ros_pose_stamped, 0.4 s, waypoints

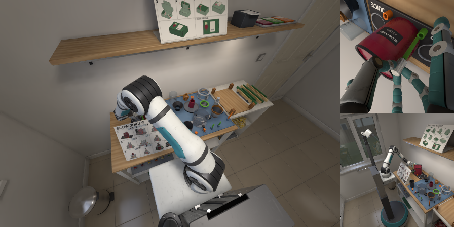R 661 196 177, 55 -42 -72, 59 80 -1, 15, tips 0 -15 145, 100 -33 140, 10 13 145, -9 13 145, -100 -33 140. Base. Head -20 52. Camera 14 163 912, 58 -21 -79, -34 -94 0
pose: {position: {x: 0.6610, y: 0.1962, z: 0.1774}, orientation: {x: 0.289, y: 0.881, z: -0.120, w: 0.354}}
gripper: {position: 0.0152}
thumb: {thumb_x: 0.0000, thumb_y: -0.0150, thumb_z: 0.1449}
index: {index_x: 0.0998, index_y: -0.0326, index_z: 0.1400}
middle: {middle_x: 0.0095, middle_y: 0.0129, middle_z: 0.1454}
ring: {ring_x: -0.0090, ring_y: 0.0130, ring_z: 0.1453}
little: {little_x: -0.0998, little_y: -0.0326, little_z: 0.1400}
base: {forward: 0.0000, left: 0.0000, turn_left: 0.000}
head: {pan: -0.349, tilt: 0.907}

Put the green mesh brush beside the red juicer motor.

pose: {position: {x: 0.6647, y: 0.1948, z: 0.1734}, orientation: {x: 0.294, y: 0.884, z: -0.108, w: 0.346}}
gripper: {position: 0.0014}
thumb: {thumb_x: 0.0000, thumb_y: 0.0061, thumb_z: 0.1309}
index: {index_x: 0.0997, index_y: -0.0325, index_z: 0.1405}
middle: {middle_x: -0.0007, middle_y: -0.0069, middle_z: 0.1314}
ring: {ring_x: 0.0010, ring_y: -0.0059, ring_z: 0.1323}
little: {little_x: -0.0997, little_y: -0.0325, little_z: 0.1405}
base: {forward: -0.0001, left: -0.0001, turn_left: 0.000}
